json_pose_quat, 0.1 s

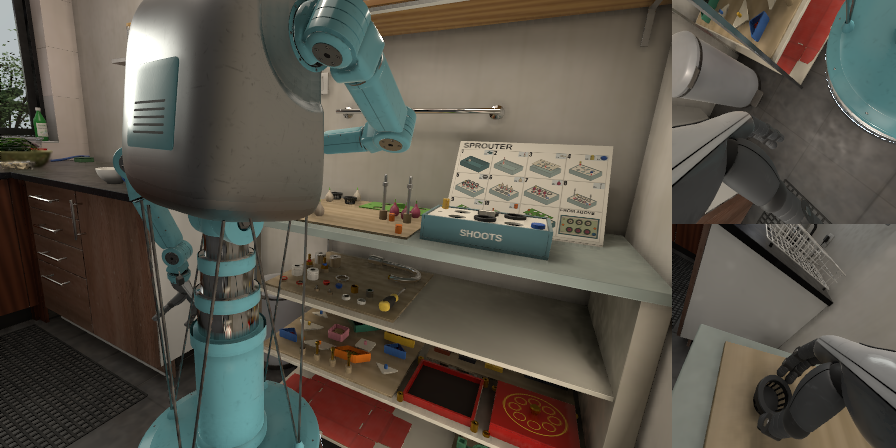R 373 164 802, 0 0 -100, 39 92 0, 52, tips 15 14 124, 23 81 125, 6 81 125. L 28 340 444, -54 17 -83, -84 -1 54, 96, tips 15 12 123, 21 -106 124, 4 -106 125. Base. Camera -438 -659 1007, 76 61 -23, 63 -78 4
{"right": {"position": [0.373, 0.164, 0.802], "rotation": [0.002, -0.199, -0.980, -0.001], "gripper": 0.052, "thumb": [0.015, 0.014, 0.124], "index": [0.023, 0.081, 0.125], "middle": [0.006, 0.081, 0.125]}, "left": {"position": [0.028, 0.340, 0.444], "rotation": [0.142, 0.663, -0.689, -0.258], "gripper": 0.096, "thumb": [0.015, 0.012, 0.123], "index": [0.021, -0.106, 0.124], "middle": [0.004, -0.106, 0.125]}, "base": [0.000, 0.000, 0.000]}

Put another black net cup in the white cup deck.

{"right": {"position": [0.374, 0.164, 0.798], "rotation": [0.001, -0.199, -0.980, -0.002], "gripper": 0.044, "thumb": [0.015, 0.018, 0.124], "index": [0.023, 0.076, 0.125], "middle": [0.006, 0.077, 0.125]}}
